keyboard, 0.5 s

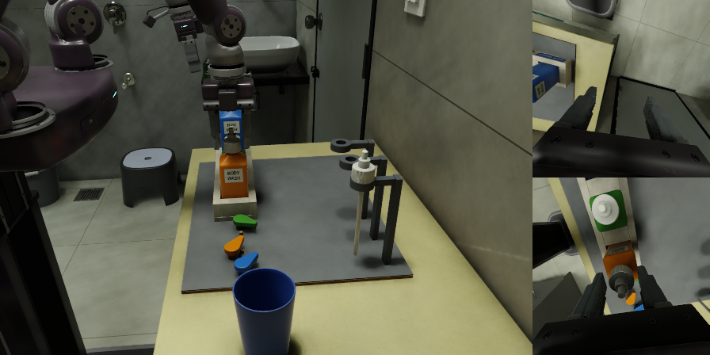R -76 330 776, 0 100 -1, 100 0 3, 49. L -202 262 1162, 14 99 3, -17 0 99, 73. Base. Camera 1420, -1 47 88, 100 2 0

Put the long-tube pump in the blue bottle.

R> d41 r49 s42 k1 q18 l5 z4
